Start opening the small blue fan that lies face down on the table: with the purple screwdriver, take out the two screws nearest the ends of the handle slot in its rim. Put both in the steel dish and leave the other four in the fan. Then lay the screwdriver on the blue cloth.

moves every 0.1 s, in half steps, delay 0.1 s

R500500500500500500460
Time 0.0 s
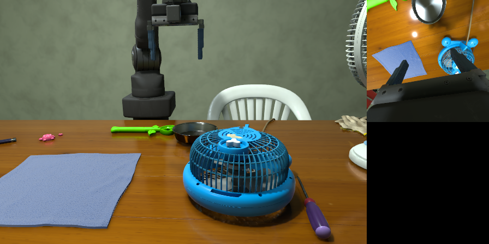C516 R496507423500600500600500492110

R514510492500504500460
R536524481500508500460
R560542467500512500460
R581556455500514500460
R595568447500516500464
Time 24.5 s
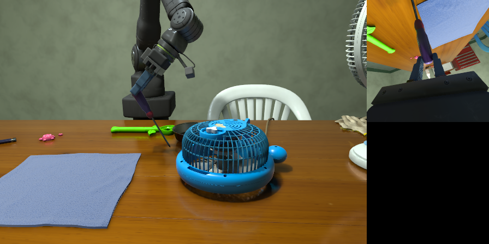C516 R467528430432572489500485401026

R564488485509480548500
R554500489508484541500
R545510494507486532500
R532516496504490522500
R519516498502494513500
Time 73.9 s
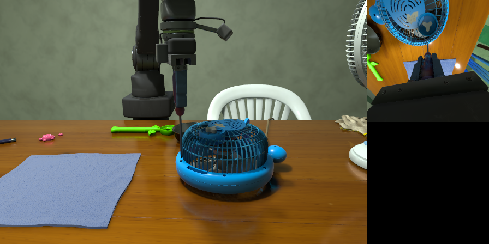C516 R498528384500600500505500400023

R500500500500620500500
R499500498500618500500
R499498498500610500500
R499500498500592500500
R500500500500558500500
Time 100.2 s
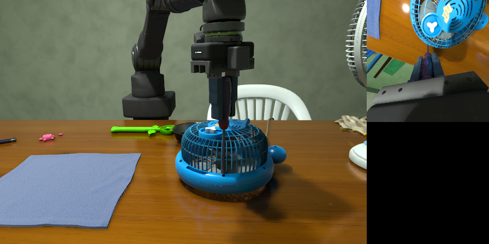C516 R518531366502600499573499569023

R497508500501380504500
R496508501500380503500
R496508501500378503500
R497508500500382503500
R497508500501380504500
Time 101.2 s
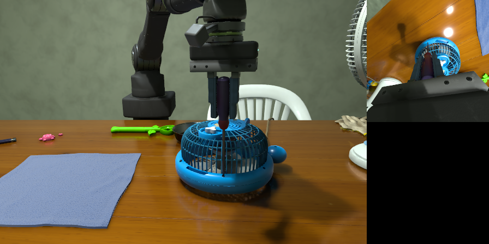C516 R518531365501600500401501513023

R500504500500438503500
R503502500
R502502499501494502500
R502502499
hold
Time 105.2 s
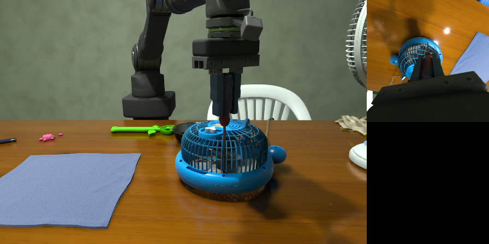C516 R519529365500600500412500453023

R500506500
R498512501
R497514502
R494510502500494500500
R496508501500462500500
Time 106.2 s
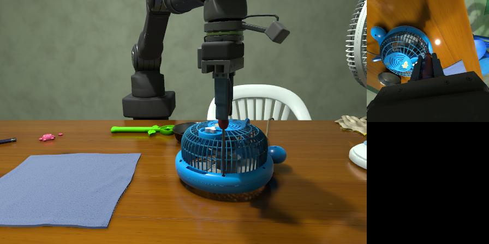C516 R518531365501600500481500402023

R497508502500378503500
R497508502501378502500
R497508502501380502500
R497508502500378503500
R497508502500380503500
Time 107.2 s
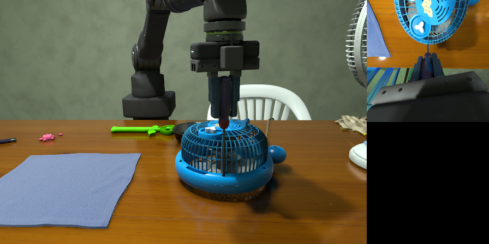C516 R518530366501600499591499542023

R496510501502380503500
R497510502500378503500
R497510502500380503500
R497508502501380504500
R497510500502378503500
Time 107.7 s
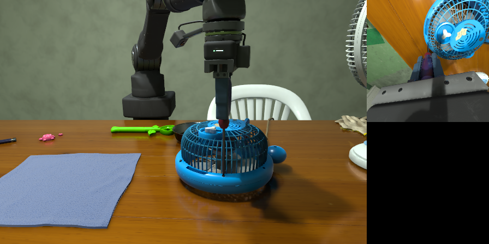C516 R518530366501600499505501600023

R496510501502380503500
R496510501500376503500
R496510501500376503500
R497510500501380504500
R497510500501380504500
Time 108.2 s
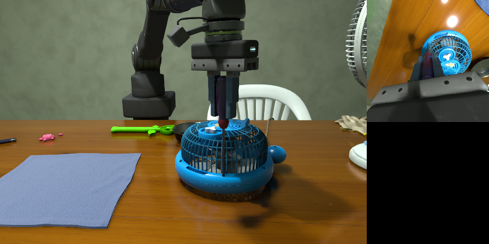C516 R518530365502600500414502551023

R498510501500388503500
R498508501500402503500
R500506500502438503500
R503502500502476503500
hold
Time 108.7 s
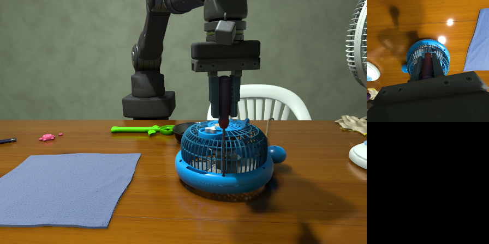C516 R518530365501600500401501487023

hold
hold
R500496500500500500500
R500490500500506500500
R500490500500538500500
R498496501500576500500
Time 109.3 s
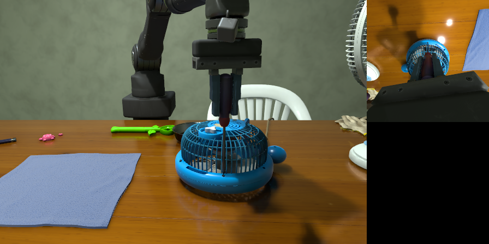C516 R519529365500600500400500490023

R498498501500602500500
R498498501500614500500
R500500500500618500500
R500500500500618500500
R501500502500620500500
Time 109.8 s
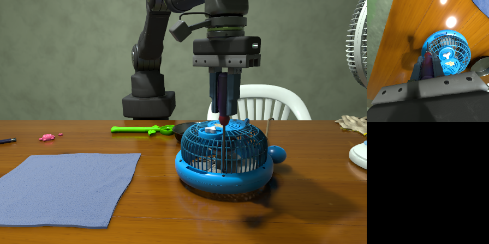C516 R518529366500600500444500583023

R500500503502620499500
R500500503502620499500
R500500500501616502500
R501500502501616502500
R501500502500618500500
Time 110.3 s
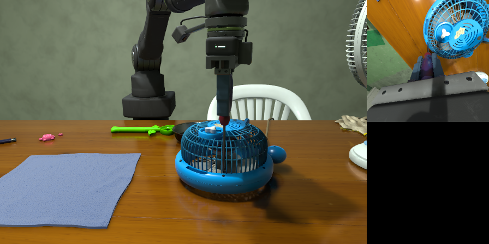C516 R519529366500600501548500588023

R500498500500618500500
R502500499500618500500
R502500499500620500500
R503500500500620500500
R501500502500620500500
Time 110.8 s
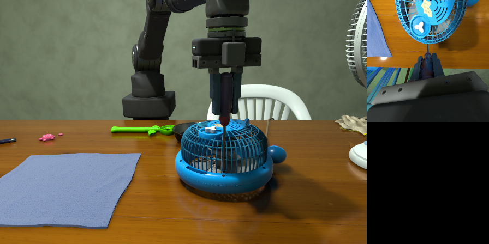C516 R519529366500600500600500498023

R500500500500618500500
R502498499500620500500
R502500499500620500500
R502500499500616500500
R499500498500618500500
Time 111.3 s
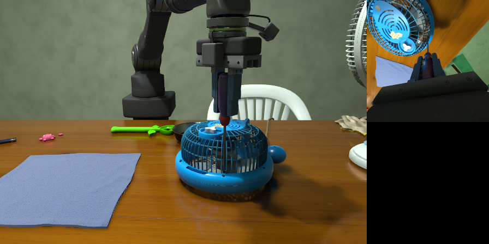C516 R519529366500600500545500411023

R499500498500622500500
R499498498500618500500
R499498498500620500500
R499500498500618500500
R500500500500608500500
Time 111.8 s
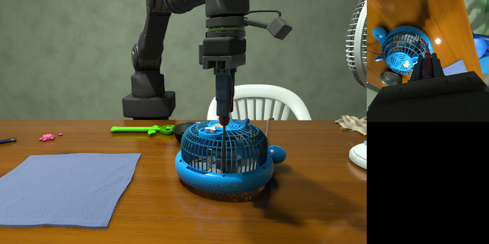C516 R519529366500600500450501413023

R500500500500596500500
R500498500500556500500
R500500500501520502500
hold
hold
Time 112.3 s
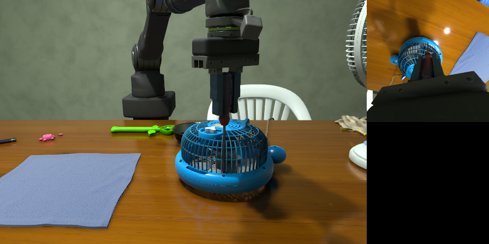C516 R519529366500600501412500453023

R499504498
R499510498
R496512498500502500500
R496508501500496500500
R496508501500462500500
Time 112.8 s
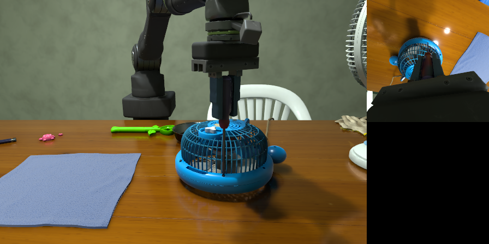C516 R518530365501600501412501452023

R497508500498424501500
R497508500500398503500
R498506501500386503500
R498506501498380501500
R498508501498378501500
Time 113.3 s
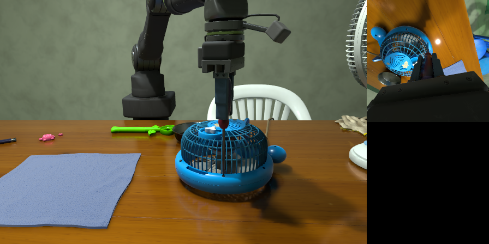C516 R519530365501600500481500402023

R498508501500378503500
R498506501500380503500
R497506502501378502500
R496508501501380502500
R497508502500378503500
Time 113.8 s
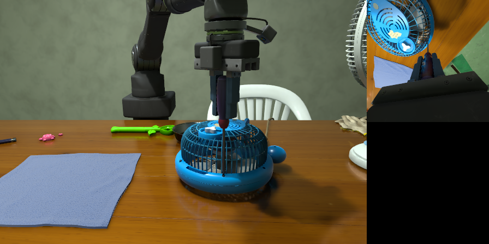C516 R518530366501600500579499438023

R497508502500380503500
R497508502500380503500
R496508501501380502500
R496508501501376502500
R496508501500380503500
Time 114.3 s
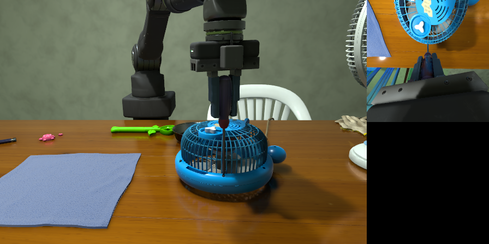C516 R518530366501600500591499541023

R496508501500378503500
R497508500500380503500
R497508500500380503500
R497508500500378503500
R497508500500380503500
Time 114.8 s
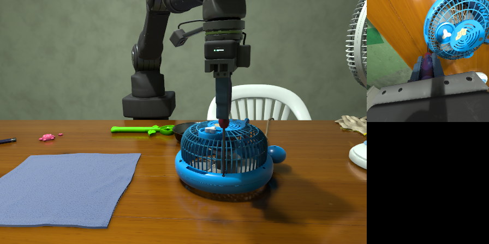C516 R518530366501600500505500600023

R497508500500380503500
R497508500500380503500
R497508500500378503500
R497508500500380503500
R497508500500378503500
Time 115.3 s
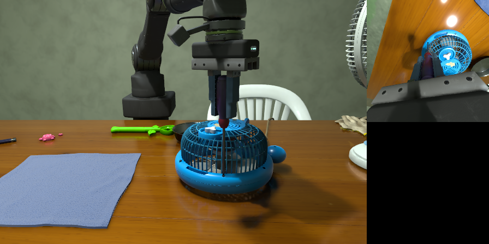C516 R518530365501600500414501551023

R497510500500388503500
R497508500500404503500
R500504500500440503500
R503502500
R502502499500494503500
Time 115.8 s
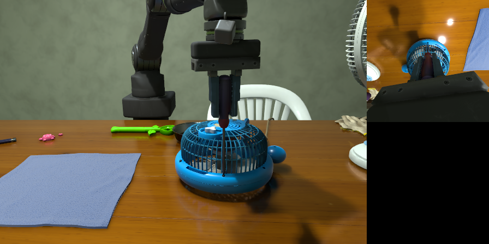C516 R519530365501600500401501487023

hold
hold
R500496500
R500490500500506500500
R500490500500538500500
R500494500500576500500
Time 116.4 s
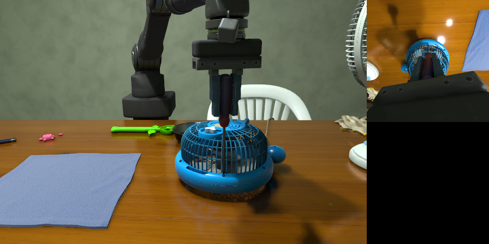C516 R519529365500600500400500491023

R500498500500600500500
R500498500500612500500
R498500501500618500500
R498500501500618500500
R498500501501620502500
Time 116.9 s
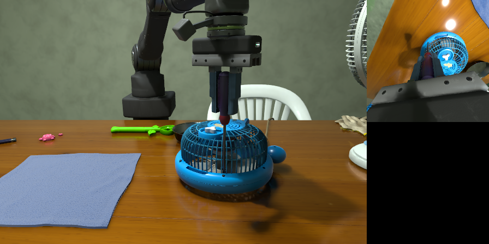C516 R518529365500600500436500577023

R501500502501618502500
R501500502500616500500
R501498502500618500500
R500500500500620500500
R501500502500622500500
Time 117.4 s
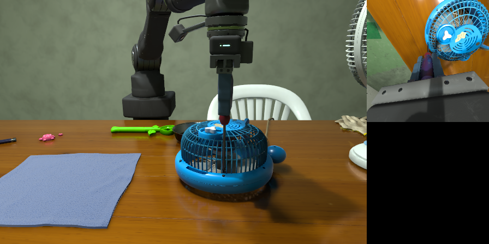C516 R518528366500600500527500596023

R501500502500618500500
R501500502500616500500
R502502499502620499500
R502498499500620500500
R502500499500618500500
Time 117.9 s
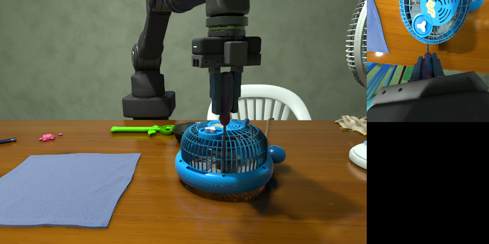C516 R519529366500600500598500519023

R503498500500620500500
R500500500500618500500
R500500500500616500500
R500500497500618500500
R500498497500618500500
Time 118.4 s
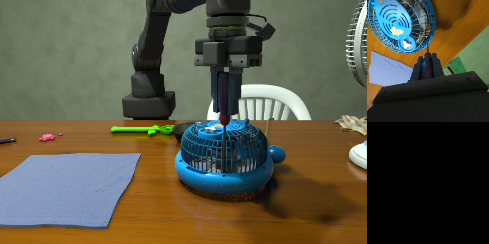C516 R519529366500600500554500416023

R499498498500620500500
R500500500500618500500
R499500498500616500500
R499500498500618500500
R499500498500610500500
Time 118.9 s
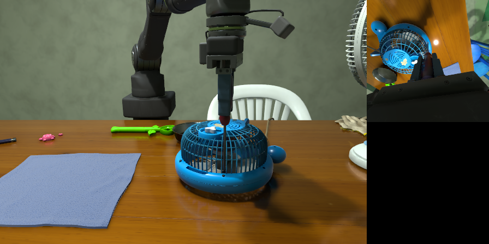C516 R519529365501600500450500413023

R500500500501594502500
R500500500501556502500
R500500500500524500500
hold
hold
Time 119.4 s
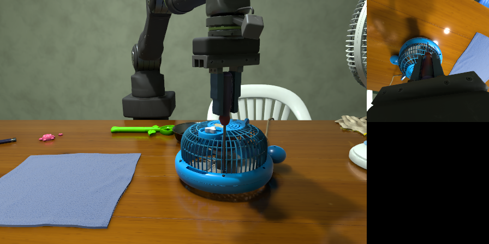C516 R519529365500600500412500453023

R500506500
R498512501
R497512502
R494506502500494500500
R496508501500462500500
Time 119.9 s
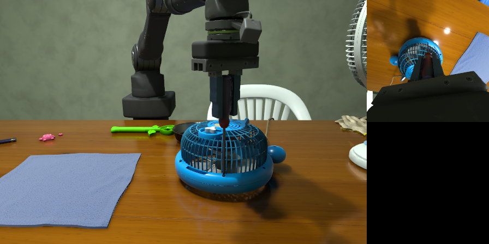C516 R519530365501600500412501453023

R496508501500424503500
R498508501500400503500
R498506501500386503500
R498508501500380503500
R498508501500380503500
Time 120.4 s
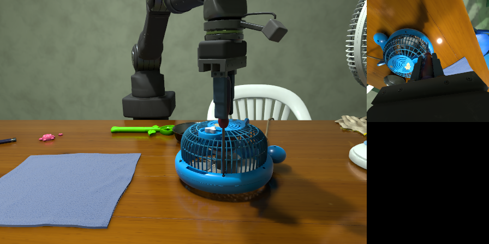C516 R519530366501600500471500404023

R498508501500380503500
R498508501500380503500
R497508502501382502500
R496508501501380502500
R497508502500376503500
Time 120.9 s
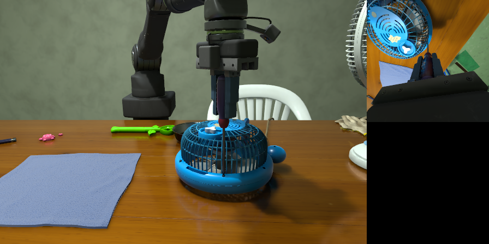C516 R519530366501600500562499422023

R497508502500380503500
R497508502500380503500
R496508501501380502500
R496508501501378504500
R496508501501376504500
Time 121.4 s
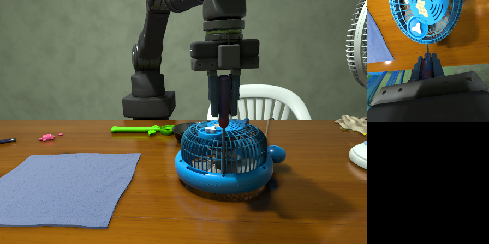C516 R518530366502600499598499519023

R497508502500378503500
R496508501500378503500
R496508501501380504500
R497508500501378504500
R496508501501378504500
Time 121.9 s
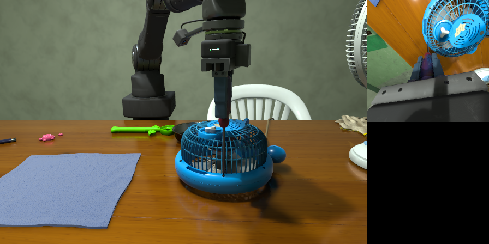C516 R518530366501600499517500599023

R496508501500378503500
R496508501500380503500
R497508500501378504500
R497508500501378504500
R497510500500378503500
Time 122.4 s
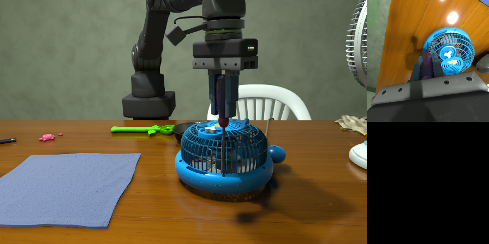C516 R518530366501600500428501569023

R497508500500388503500
R497508500500404503500
R500504500500440503500
R503502500500474503500
hold
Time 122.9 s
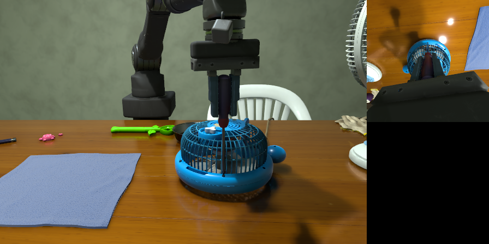C516 R518530365501600500401501487023

R502502499
hold
R500502500500500500500
R500500500
R500496500
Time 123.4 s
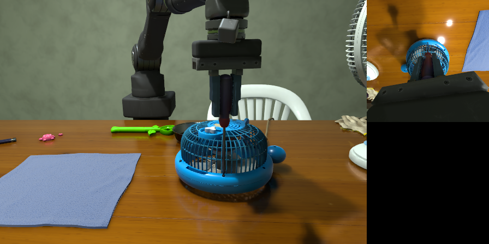C516 R519530365500600500401500486023

R500490500500506500500
R500490500500538500500
R500494500500576500500
R500498500500600500500
R498500501500612500500
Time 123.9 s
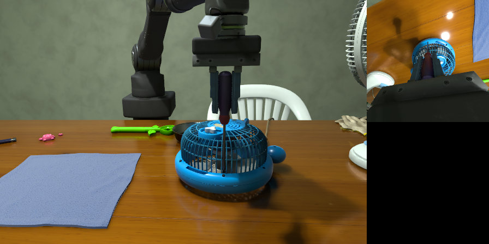C516 R519528365500600500406500533023

R498500501500616500500
R498500501501620502500
R500500500503620500500
R501500502502620499500
R500498500500618500500
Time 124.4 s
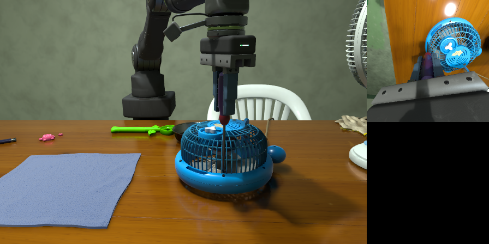C516 R518528366500600501484499599023

R501498502500620500500
R501502502500622500500
R501498502500620500500
R500500500501618502500
R500500500500620500500
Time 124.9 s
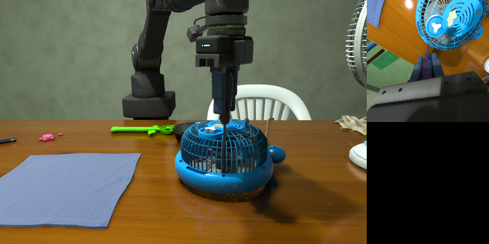C516 R519528366500600500580500560023

R503502500500620500500
R503498500500618500500
R502500499500618500500
R500498500500618500500
R500500500500618500500
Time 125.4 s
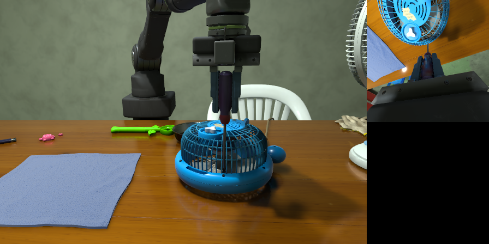C516 R519528366500600500590500456023

R502500499500620500500
R500500497500618500500
R500500497500618500500
R499500498500618500500
R500500500500620500500
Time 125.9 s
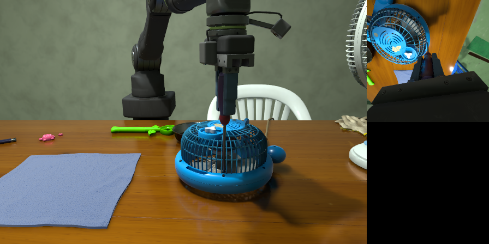C516 R519528365500600500513500401023

R500498500500618500500
R499498498500620500500
R499500498500608500500
R499500498500594500500
R500500500500558500500
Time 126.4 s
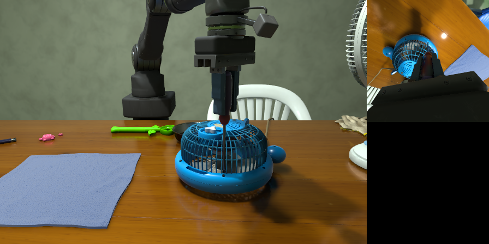C516 R519528365501600500417501445023

R500500500500522500500
hold
hold
R498504501
R498510501
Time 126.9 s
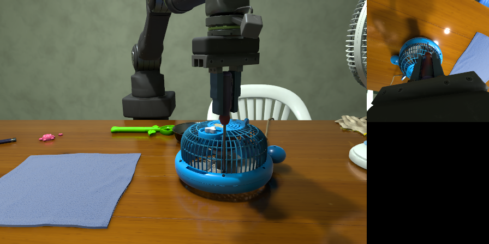C516 R519528365501600500412501453023

R496512501
R494510502500496500500
R496508501501464502500
R497508500500424503500
R498508501500398503500
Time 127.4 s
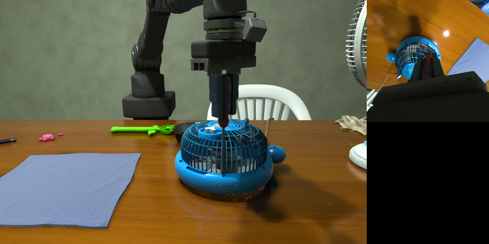C516 R518530365501600500427501432023

R497506502500384503500
R498508501500382503500
R497508502500378503500
R497508502500378503500
R497508502501380502500
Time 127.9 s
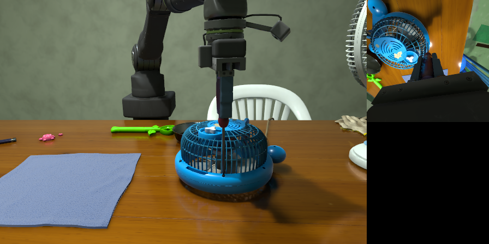C516 R518530366501600499514499401023

R498508501501380502500
R497508502500380503500
R497508502500376503500
R497508502500378503500
R497508502501382504500
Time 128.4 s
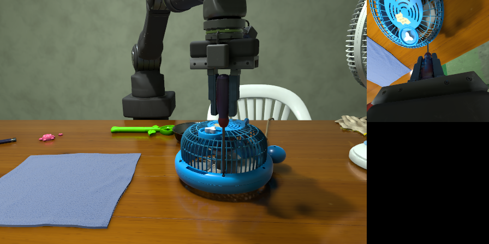C516 R518530366501600499597498477023

R497508502501380504500
R496508501502380503500
R496508501501380502500
R496508501501378502500
R496508501500376503500
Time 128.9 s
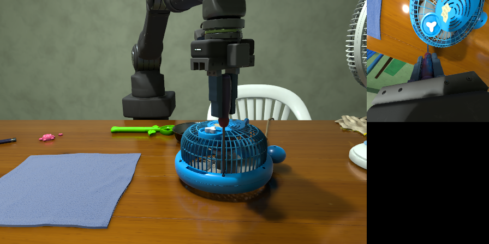C516 R518530366502600499566499575023

R496508501501378504500
R496508501501378504500
R496508501501378504500
R496508501500378503500
R497508500500378503500
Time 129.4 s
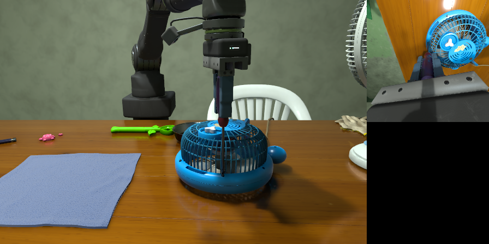C516 R518530366501600500462501593023

R497508500500380503500
R499508498500380503500
R499508498501382502500
R500508500501390502500
R498508501500404503500
